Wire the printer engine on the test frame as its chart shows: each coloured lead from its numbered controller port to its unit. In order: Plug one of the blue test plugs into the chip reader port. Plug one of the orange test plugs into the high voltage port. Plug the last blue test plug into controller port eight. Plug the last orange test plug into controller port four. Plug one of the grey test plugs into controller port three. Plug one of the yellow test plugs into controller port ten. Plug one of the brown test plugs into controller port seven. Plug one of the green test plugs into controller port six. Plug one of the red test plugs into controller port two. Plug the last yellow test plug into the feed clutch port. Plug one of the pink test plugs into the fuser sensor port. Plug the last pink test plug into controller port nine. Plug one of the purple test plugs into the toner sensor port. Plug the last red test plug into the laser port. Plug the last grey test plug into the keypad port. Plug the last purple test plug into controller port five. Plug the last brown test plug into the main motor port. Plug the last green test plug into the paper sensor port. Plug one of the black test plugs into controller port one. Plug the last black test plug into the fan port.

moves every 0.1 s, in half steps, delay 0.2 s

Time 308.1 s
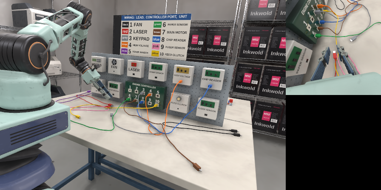C514 R452571517569571483476499403029e428473462

R497504503
R499502502
hold
hold
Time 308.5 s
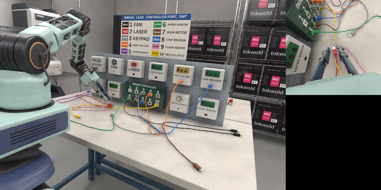C514 R450574519568571481474500403029e427475463

hold
R515504500500500500496
R529512500
R539516501
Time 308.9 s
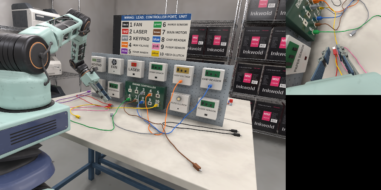C514 R452574519568571482474500403028e428475463

R539520501
R531530501
R517538499
R491530495
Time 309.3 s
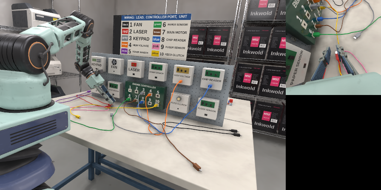C514 R460579519568571482474500403025e432478463

R469516491
R455506497
R454502507
R459500511
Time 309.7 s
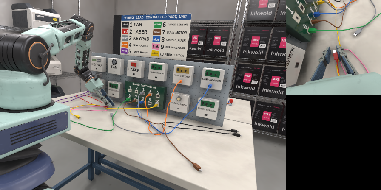C514 R455583518568571482474500403025e429481465

R471500508
R491500504
R507500498
R509500496
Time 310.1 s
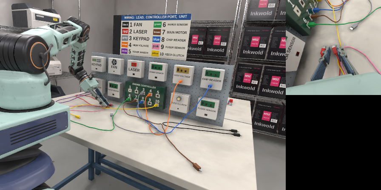C514 R449583520568571482474500403025e426483466

R504500499
hold
hold
hold
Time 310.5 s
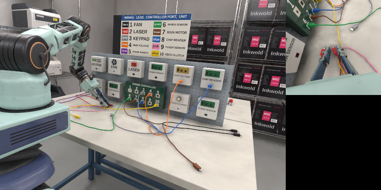C514 R450583519568571482474500403025e427482465

R494500498500490500500
R487500496500480500500
R483498495500472500500
R481500494500470500500
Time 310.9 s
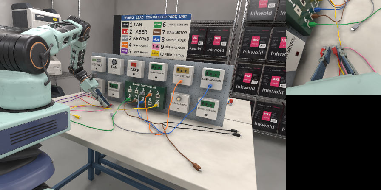C514 R449583519569571487481500402025e426479464

R487500496500480500500
R492500498500492500500
hold
hold
